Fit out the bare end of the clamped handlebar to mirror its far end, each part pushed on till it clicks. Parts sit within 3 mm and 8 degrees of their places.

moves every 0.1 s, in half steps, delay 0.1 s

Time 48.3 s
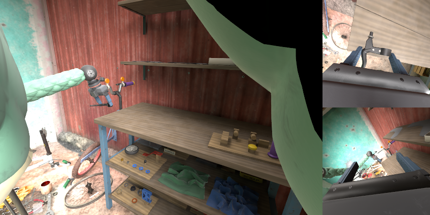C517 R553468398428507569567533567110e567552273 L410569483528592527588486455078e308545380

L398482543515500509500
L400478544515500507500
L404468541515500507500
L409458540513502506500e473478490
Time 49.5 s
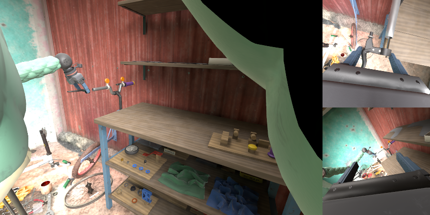C517 R553468398428507569567533567110e567552273 L374551500524587543587501450078e293533374

L499494497501502498500
hold
hold
hold
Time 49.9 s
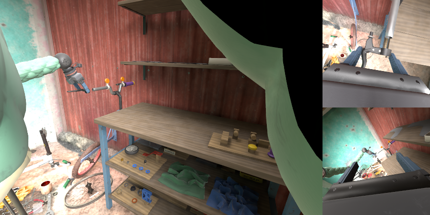C517 R553468398428507569567533567110e567552273 L374551500525587543586500449078e293533374

hold
hold
L503494495
hold
L501494494
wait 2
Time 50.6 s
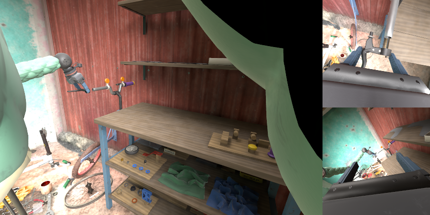C517 R553468398428507569567533567110e567552273 L374551500525587543586500449078e293534373

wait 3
L503496502
L505496508501500498500
L508496514
L512496519501500498500
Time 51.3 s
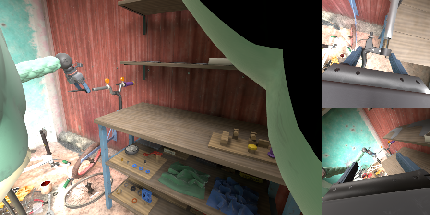C517 R553468398428507569567533567110e567552273 L375551502526587543586500449078e294533375

L513496520
L512494519
L511494516
L509494512
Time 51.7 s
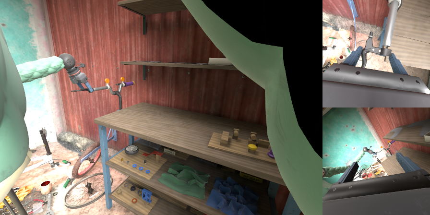C517 R553468398428507569567533567110e567552273 L378551507526586543586500449078e296532380

L507494507
L505496503
hold
hold
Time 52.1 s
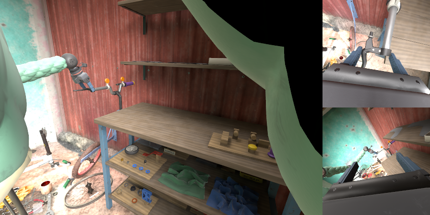C517 R553468398428507569567533567110e567552273 L379551509526586543586500449078e297532382

hold
L502496501
L506496506
L513494520
L521494534
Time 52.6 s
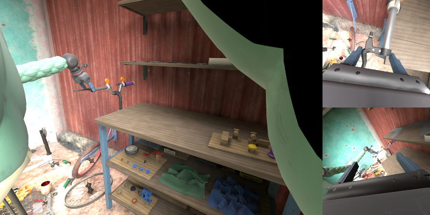C517 R553468398428507569567533567110e567552273 L380551510526586543586500449078e298531384

L527496543
L530496550
L532494551
L532494551
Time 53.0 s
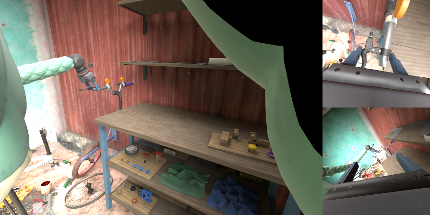C517 R553468398428507569567533567110e567552273 L386551521526586543586499449079e304528395

L528494546
L525492539
L519492530
L513494520
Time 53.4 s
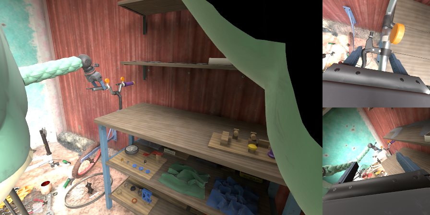C517 R553468398428507569567533567110e567552273 L392551531526587543586500449079e310527403

L511494516
L509494515
L510494518
L512494519
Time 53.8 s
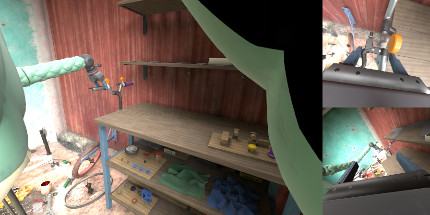C517 R553468397428507569567533567110e567552273 L393551533526587541585500448079e313526406

hold
hold
hold
hold
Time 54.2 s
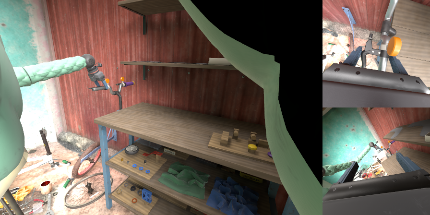C517 R553468398428507569567533567110e567552273 L394551534525588541586500448079e313526407

L507494511
L505494508
L503494502
L501494498507498497500
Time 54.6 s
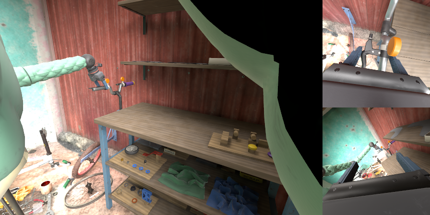C517 R554468398428507569567533567110e567552273 L394551534525587542586500449078e313526406

L500496496
L500496493
hold
hold
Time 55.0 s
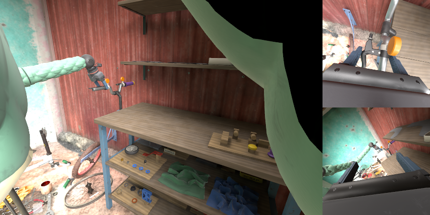C517 R554468398428507569567533567110e567552273 L394551534526586543586500449078e312526405

hold
hold
hold
L500496493500500500516
hold
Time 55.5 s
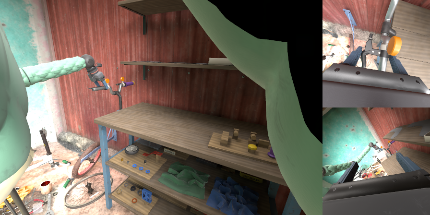C517 R554468398428507569567533567110e567552273 L394551534526586544586500449078e312526405

hold
hold
L499494494
L499492494
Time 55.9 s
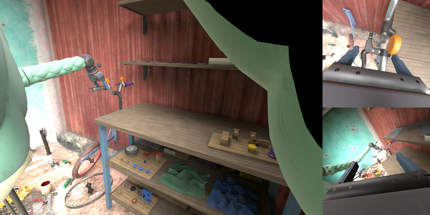C517 R553468398428507569567533567110e567552273 L393551533526586544586500449094e312527404

L496482491
L494466482
L494450472502500501500
L496436460503502502500
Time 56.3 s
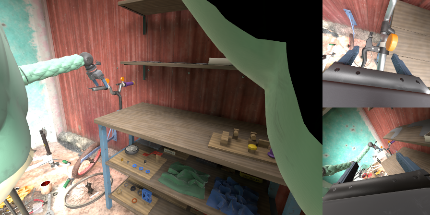C517 R553468398428507569567533567110e567552273 L393546531526586544586500449094e310525404

L507432448502502504500
L521430440502502504500
L538438434502504504500
L556452429501504503500
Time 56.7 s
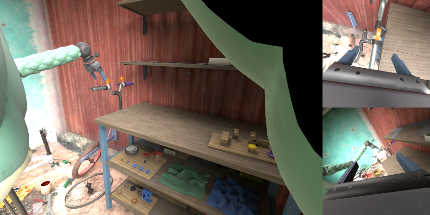C517 R553468398428507569567533567110e567552273 L397531518524586545585504448094e304521402

L569468427501504503500
L577484430499506502500
L584498432499508502500
L588506434500508500500
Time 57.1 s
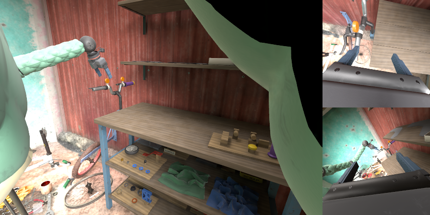C517 R553468398428507569567533567110e567552273 L414527503524586544583506444094e307522404

L588514437498506499500
L591518437498506499500
L591518441499508497500
L591522441499508497500
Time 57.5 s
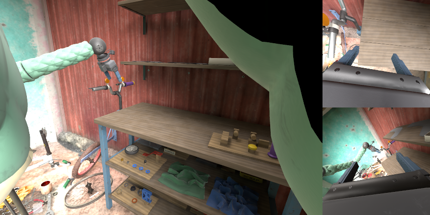C517 R553468398428507569567533567110e567552273 L433532491527586543580505440094e315527407

L592522442498506499500
L591522444498506499500
L591524444499508497500
L591526444499508497500
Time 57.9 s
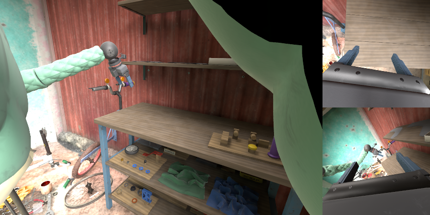C517 R554468398428507569567533567110e567552273 L453538479529587541577504436094e328535410

L591524444500506500460
L590522445500506500500
L591524444499508497500
L591524444499508497500
